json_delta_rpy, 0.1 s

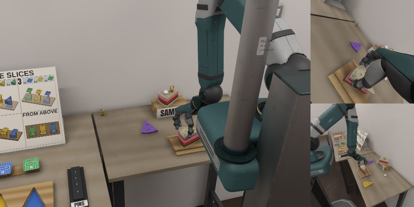R 400 150 72, -1 -3 -100, 92 39 -2, 55, tips 15 11 125, 22 79 126, 4 83 125. Base. Camera -562 445 785, 84 -16 -51, -17 -98 2

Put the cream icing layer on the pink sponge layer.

{"arm": {"position": {"x": -0.3, "y": -0.4, "z": -2.4}, "grip": 0.42}}
